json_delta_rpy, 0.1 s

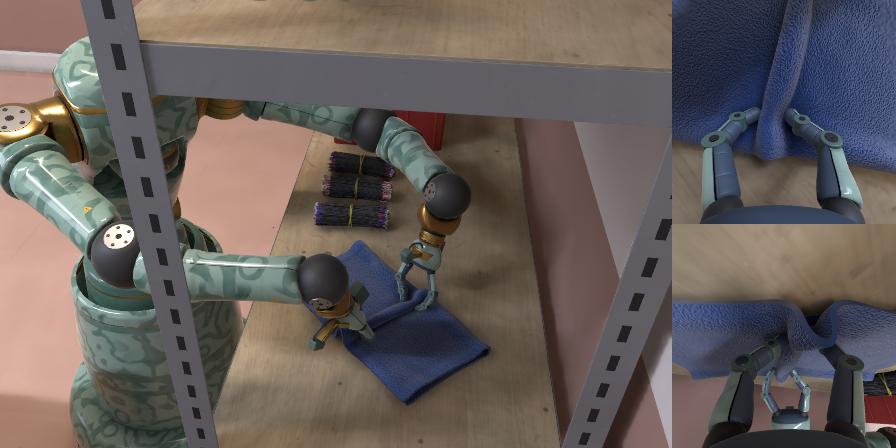R 520 135 645, -6 45 -89, -99 -15 -1, 11, tips 0 -1 96, 0 21 97. L 504 233 646, 7 -44 -90, -99 -15 0, 17, tips 0 5 97, 0 -23 96. Camera 1021 -281 1341, -64 47 -61, 59 80 -1

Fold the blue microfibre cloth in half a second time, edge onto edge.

{"right": {"grip": 0.00, "thumb": {"thumb_x": 0.0, "thumb_y": 6.7, "thumb_z": -11.3}, "index": {"index_x": 0.0, "index_y": -8.0, "index_z": -17.4}}, "left": {"grip": 0.00, "thumb": {"thumb_x": 0.0, "thumb_y": -14.1, "thumb_z": -7.9}, "index": {"index_x": 0.0, "index_y": 22.0, "index_z": -8.0}}}
